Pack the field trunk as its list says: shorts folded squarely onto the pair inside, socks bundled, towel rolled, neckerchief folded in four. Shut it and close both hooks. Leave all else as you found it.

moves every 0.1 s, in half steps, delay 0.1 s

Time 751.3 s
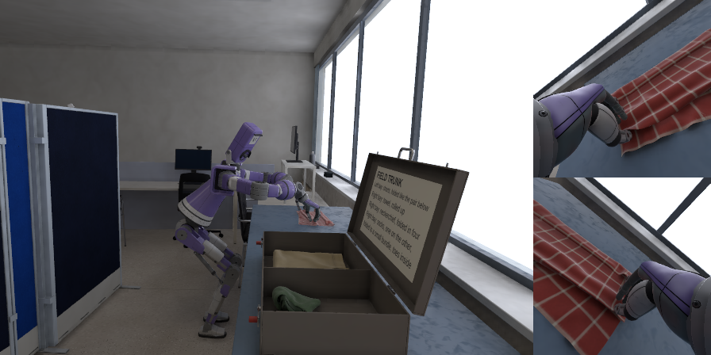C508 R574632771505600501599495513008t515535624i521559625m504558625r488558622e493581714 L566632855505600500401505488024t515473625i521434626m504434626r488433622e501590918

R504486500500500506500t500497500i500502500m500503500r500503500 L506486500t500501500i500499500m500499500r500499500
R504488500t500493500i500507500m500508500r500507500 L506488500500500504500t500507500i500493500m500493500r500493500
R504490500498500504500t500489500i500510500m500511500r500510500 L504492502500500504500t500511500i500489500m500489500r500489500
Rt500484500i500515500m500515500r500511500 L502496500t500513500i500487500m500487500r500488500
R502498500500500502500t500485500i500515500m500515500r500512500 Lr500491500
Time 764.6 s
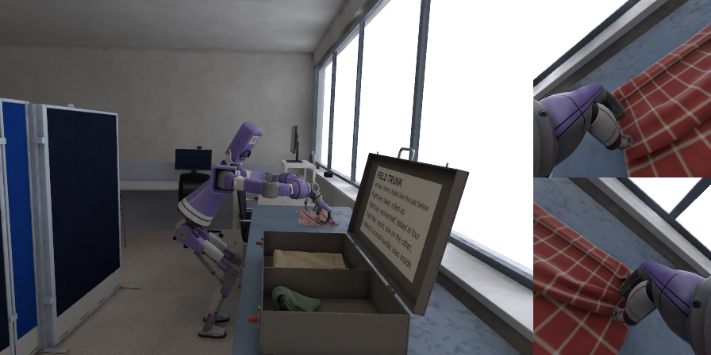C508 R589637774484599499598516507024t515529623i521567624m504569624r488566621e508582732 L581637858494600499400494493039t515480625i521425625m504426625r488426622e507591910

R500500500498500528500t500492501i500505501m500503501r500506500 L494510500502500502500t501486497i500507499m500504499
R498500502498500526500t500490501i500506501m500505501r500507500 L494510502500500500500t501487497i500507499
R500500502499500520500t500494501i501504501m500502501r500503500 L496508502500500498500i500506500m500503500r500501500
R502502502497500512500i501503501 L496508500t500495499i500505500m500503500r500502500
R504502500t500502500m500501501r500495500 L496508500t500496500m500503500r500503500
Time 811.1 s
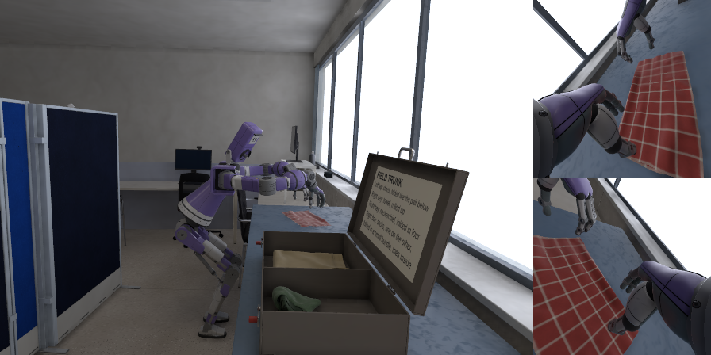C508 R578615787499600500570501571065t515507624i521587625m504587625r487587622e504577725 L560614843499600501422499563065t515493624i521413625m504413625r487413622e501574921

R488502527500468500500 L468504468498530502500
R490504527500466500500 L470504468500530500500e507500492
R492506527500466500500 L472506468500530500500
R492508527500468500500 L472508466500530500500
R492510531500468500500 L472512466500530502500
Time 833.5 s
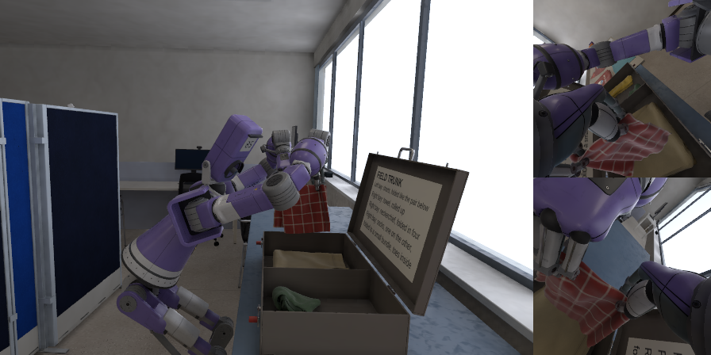C508 R552558592517599500498500600000t516542622i521557625m504557625r487552621e513550519 L521558592517599500498500600001t515458622i521442624m504441624r487444622e506547681

B500463501
B500463501
B500464500
B500464500
B500465500
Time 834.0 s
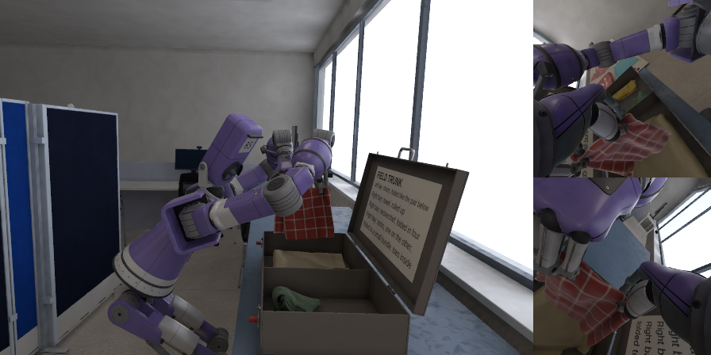C508 R553558573517599500498500600000t516542622i521557625m504557625r487552621e514550500 L521558572517599500498500600001t515458622i521442624m504441624r487444622e506547662

B500466500
B500466500
B500468500
B500468501
B500469501
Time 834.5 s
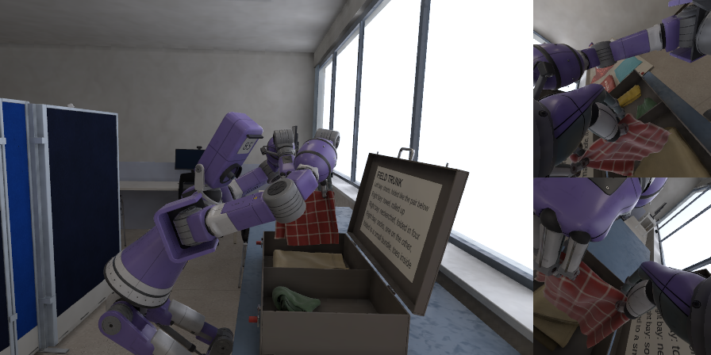C508 R553558555517599500498500600000t516542622i521557625m504557625r487552621e514550482 L522558554517599500498500600001t515458622i521442624m504441624r487444622e507547644

B500470500
B500471500
B500472500
B500473500
B500474500
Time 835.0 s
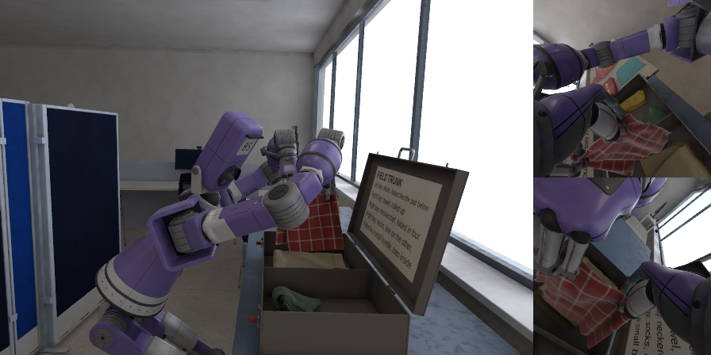C508 R553558540517599500498500600000t516542622i521557625m504557625r487552621e515550466 L522558539517599500498500600001t515458622i521442624m504441624r487444622e507547628

B500475500
B499475500
B499477500
B500478501
B501479501
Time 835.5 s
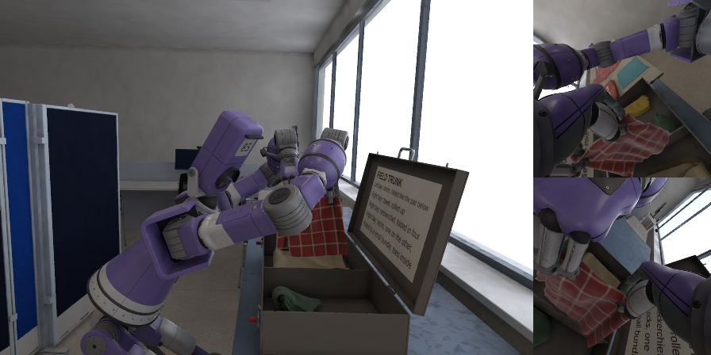C508 R553558526517599501498500600000t516542622i521557625m504557625r487552621e515550453 L522558526517599500498500600001t515458622i521442624m504441624r487444622e507547614

B500479500
B500481500
B500482500
B500483500
B500484500
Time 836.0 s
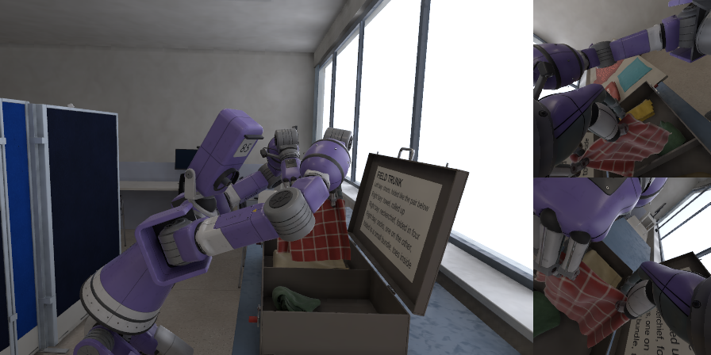C508 R554558517517599500497500600000t516542622i521557625m504557625r487552621e515550442 L522558516517599500498500600001t515458622i521442624m504441624r487444622e507547604

B500485500
B500487500
B500488500
B500489500
B500490500
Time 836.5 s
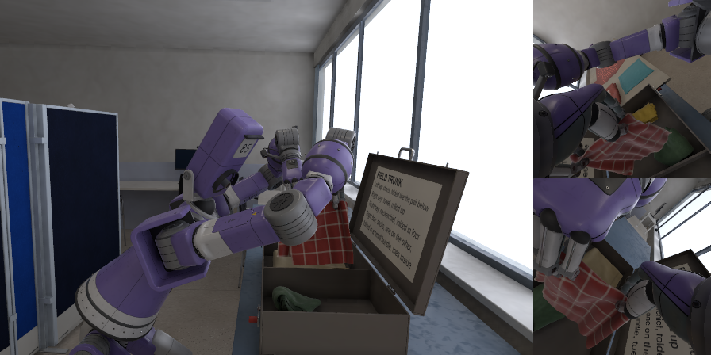C508 R554558509517599500497500600000t516542622i521557625m504557625r487552621e515550435 L523558509517599500498500600001t515458622i521442624m504441624r487444622e508547596

B500492500
B500493500
B500494500
B500495500
B500496500
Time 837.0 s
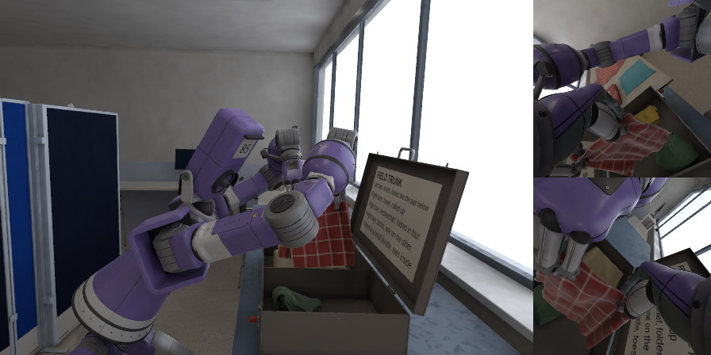C508 R554558505517599500497500600000t516542622i521557625m504557625r487552621e515550431 L523558505517599500498500600001t515458622i521442624m504441624r487444622e508547592

hold
B500499500
hold
hold
hold
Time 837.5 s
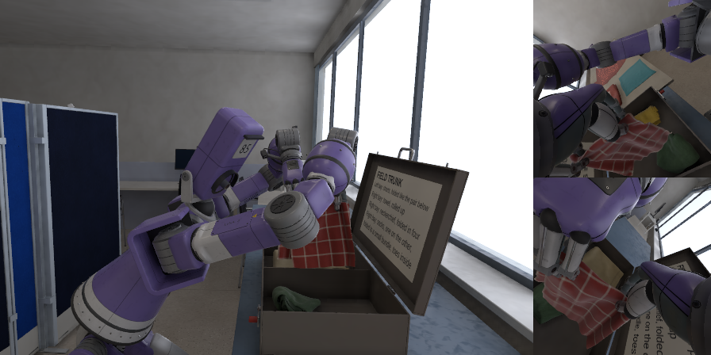C508 R554558504517599500497500600000t516542622i521557625m504557625r487552621e515550429 L523558504517599500498500600001t515458622i521442624m504441624r487444622e508547591

hold
hold
hold
hold
hold
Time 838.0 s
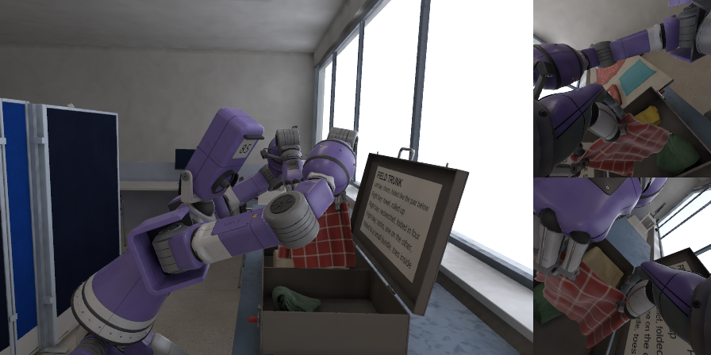C508 R554558504517599500498500600000t516542622i521557625m504557625r487552621e515550429 L523558504517599500498500600001t515458622i521442624m504441624r487444622e508547591

hold
R506504498 L506504498
R512508499 L512508499502500500500
R518514497502500498500 L518514497502500498500
R524520496504500498500 L524518496502500498500
R531522494504500498500 L528522496504500498500
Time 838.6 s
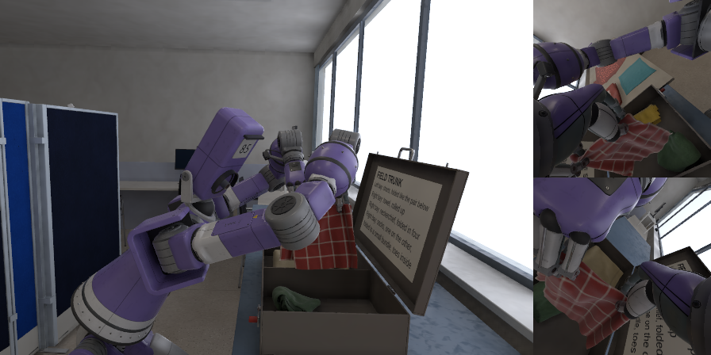C508 R556559504518598501497499600000t516542622i521557625m504557625r487552621e516551430 L525559503517599501498499600001t515458622i521442624m504441624r487444622e509548590

R534524494504500498500 L532524496504500498500
R532524496504500498500 L532524496504500496500
R532526496504500496500 L532524494504500496500
R532524496504500496500 L531524494504500496500
R532526494504500496500 L530526496506498498500
